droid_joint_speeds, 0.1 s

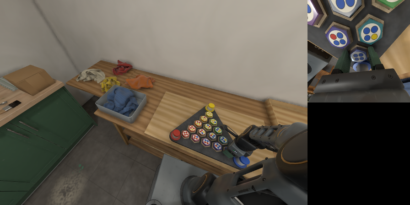R joints 28 4 140 0 36 -85, 310 -131 46, -1 0 -100, 84 -54 -1, 49. Torso joints 511. Base. Camera 12 194 635, 60 23 -76, 36 -93 0

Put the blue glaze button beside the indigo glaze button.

[0.00, -0.11, -0.02, 0.00, 0.12, 0.00, 0.48, 0.001, 0.000, 0.000, 0.00]
